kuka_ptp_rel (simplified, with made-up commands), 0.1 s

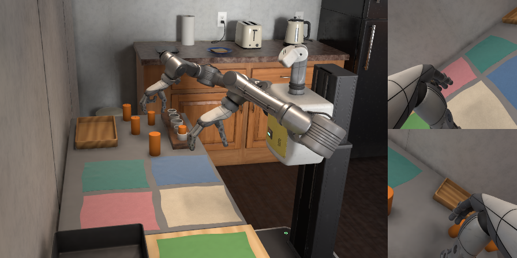R joints 57 76 -28 105 -110 88 -139, 603 -331 142, -1 0 -100, 100 -7 -1, 63, tips 12 12 134, 25 90 136, 7 90 135, -11 43 71. L joints 91 89 -57 121 -91 84 -124, 493 259 223, 0 0 -100, -100 0 0, 104, tips 9 10 133, 25 -112 135, 7 -113 135, -11 -113 131. Torso joints 531. Base. Camera 862 1626 853, -21 -90 -38, -98 22 3

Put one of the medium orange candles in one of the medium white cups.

R: PTP_REL {A1 0.30, A2 -0.50, A3 -0.40, A4 -3.12, A5 -0.26, A6 -0.92, A7 -2.44}
R: GRIP(62.6)
